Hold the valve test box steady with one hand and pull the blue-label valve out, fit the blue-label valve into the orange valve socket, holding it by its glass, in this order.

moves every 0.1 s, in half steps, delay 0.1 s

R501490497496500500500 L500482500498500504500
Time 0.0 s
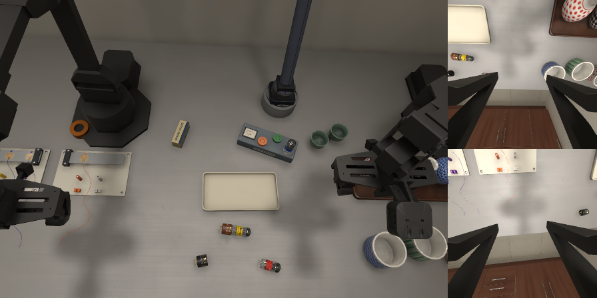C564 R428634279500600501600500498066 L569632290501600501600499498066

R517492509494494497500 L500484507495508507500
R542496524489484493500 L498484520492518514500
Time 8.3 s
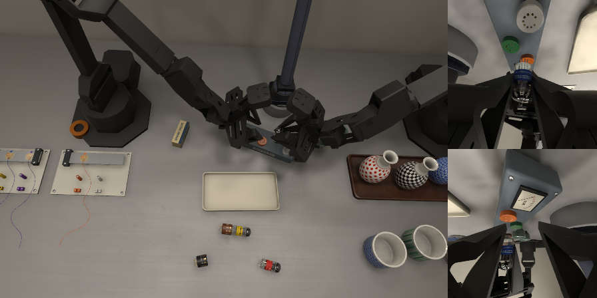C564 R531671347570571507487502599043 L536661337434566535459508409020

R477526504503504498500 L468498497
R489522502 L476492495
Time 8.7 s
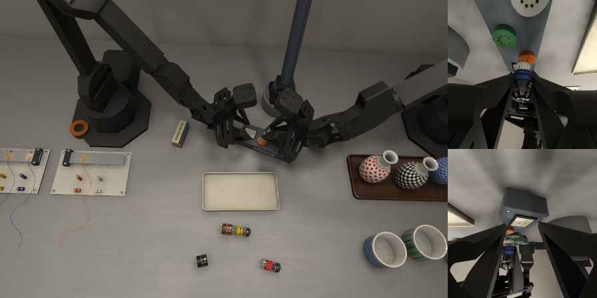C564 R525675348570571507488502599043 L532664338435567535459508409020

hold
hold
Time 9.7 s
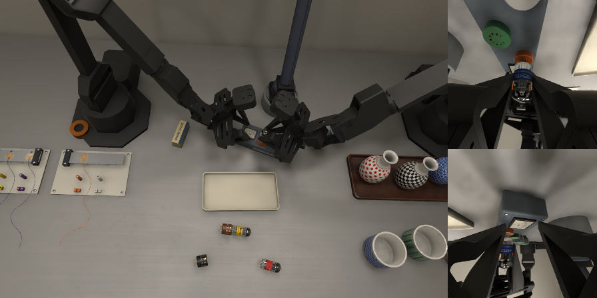C564 R525675349571570507488501599043 L530665338434567535460508409020

L493506500
hold
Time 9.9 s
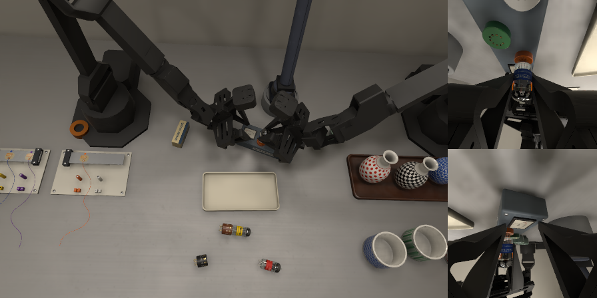C564 R525675349571570507488501599043 L530665338434567535459508409020

L496506500
hold
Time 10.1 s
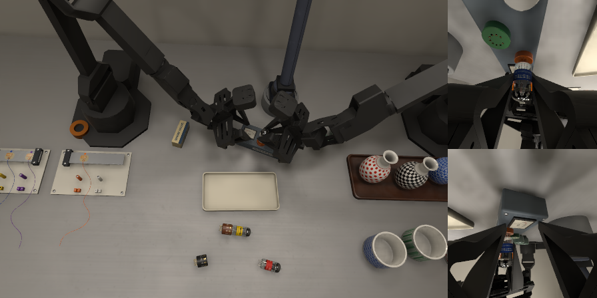C564 R525675349571570507488501599043 L529665338435567536459509409020

hold
L504522502500500496500
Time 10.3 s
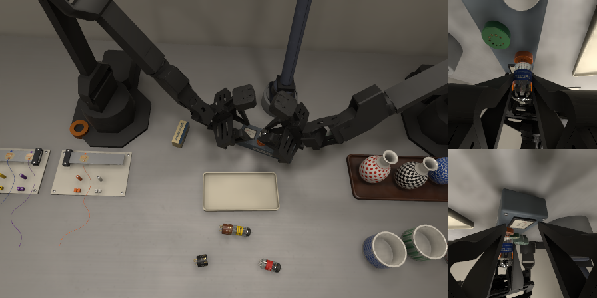C564 R525675349571570507488501599043 L529665338434566536459509409020

L511536503499500491500
R496508498 L515550503500500488500
R495512499500502504500 L521560504501502486500
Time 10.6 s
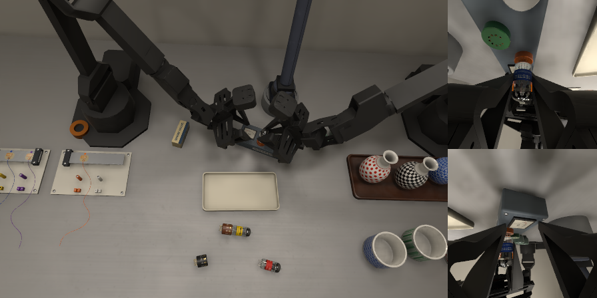C564 R525675349571570507489501599043 L529666338435567536459508409020

R492514498 L523566503503502485500
R490516499 L524570505502502483500
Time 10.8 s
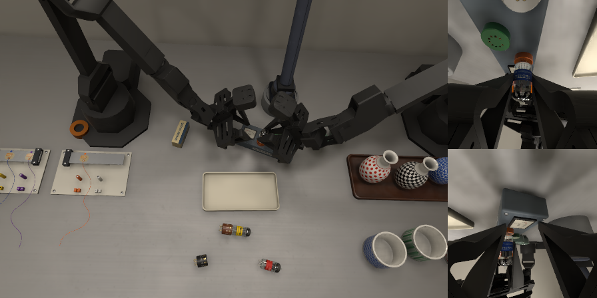C564 R525675349571570507489501599043 L529666338435567536459508409020

L525572504
hold
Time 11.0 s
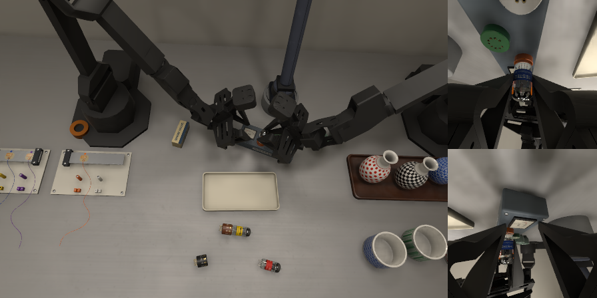C564 R525675348571570507489501599043 L529667338435567535459508409020

hold
R488518500 L518540503503502489500
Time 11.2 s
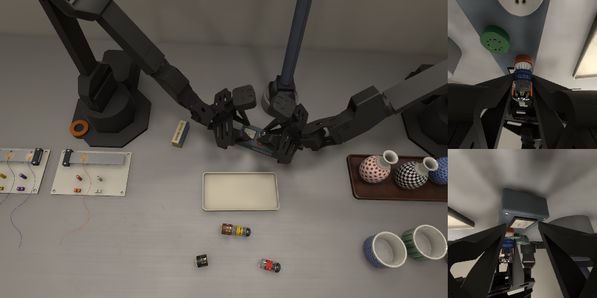C564 R525675348571570507489501599043 L529667338435567535459508409020

R487520501 L510516501501500495500
R482524501501502509500 L502490499500500500500
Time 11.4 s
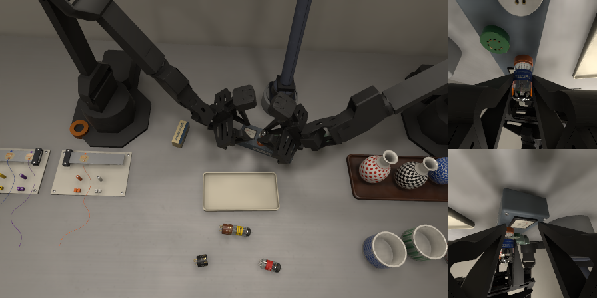C564 R526675348571570507489501599043 L529667338435567535459508409020

R478530501502500511500 L495466499499500505500
R478532501 L489454497498500508500
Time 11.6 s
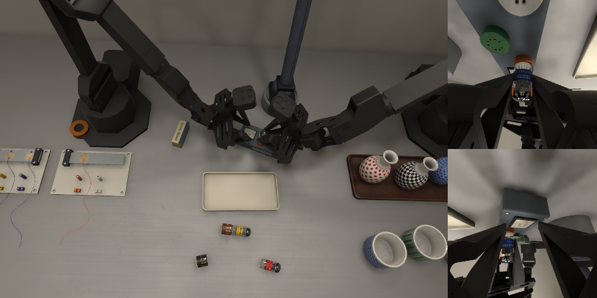C564 R526675348571570507489501599043 L529667338435567536459509409020

R479530500 L489450497
R487520501500502507500 L492464498500500507500
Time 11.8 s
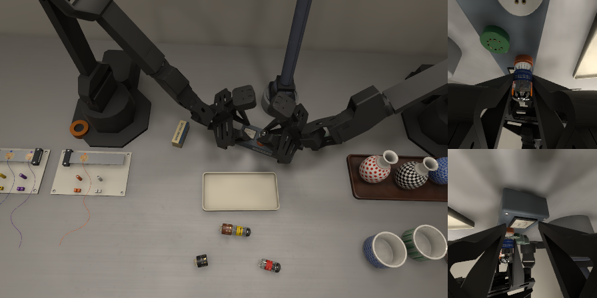C564 R525675348571570507489501599043 L529667338435568536459509409020

R494510501500502504500 L497480499499500503500
R496506500 L497484499
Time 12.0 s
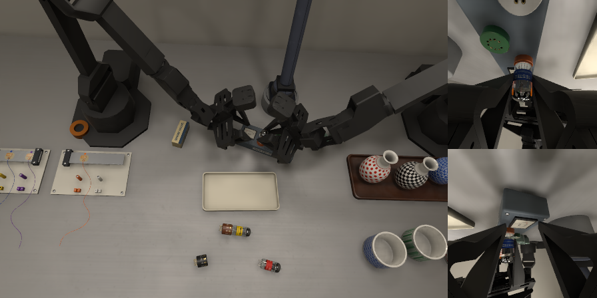C564 R525675348571570507489501599043 L529667338435568536459509409020

hold
R496506500501500502500
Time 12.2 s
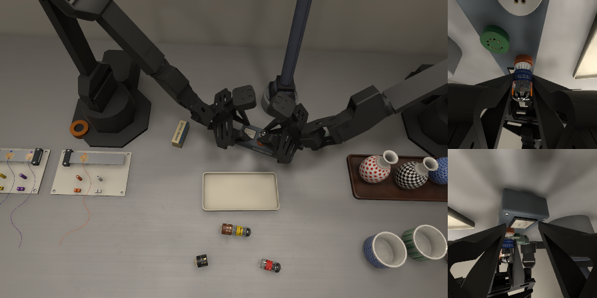C564 R525675348571570507489501599043 L529667338435568536459509409020

hold
hold
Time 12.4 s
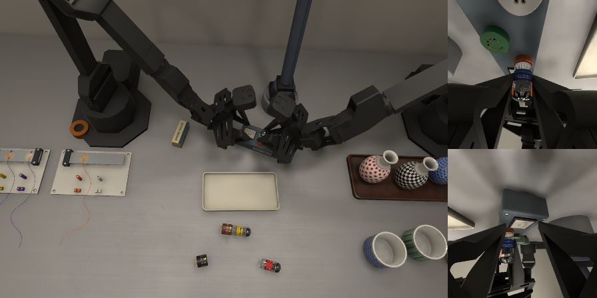C564 R525675348571570507489501599043 L529667338435568536459509409020

R495500499 L497484499499500503521
R495494499499502503500 L499482498
